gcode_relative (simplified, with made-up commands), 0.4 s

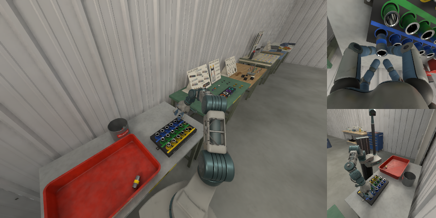R 639 -273 915, 31 28 -91, 4 95 31, 30, tips 0 -30 157, 31 0 157, 0 19 153, -19 0 153. Base. Camera 19 129 1561, 72 -31 -63, -39 -92 0

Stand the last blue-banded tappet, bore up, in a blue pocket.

G91 G1 X0.0 Y-0.9 Z-17.4 A0.2 B0.4 C0.0 S15.2
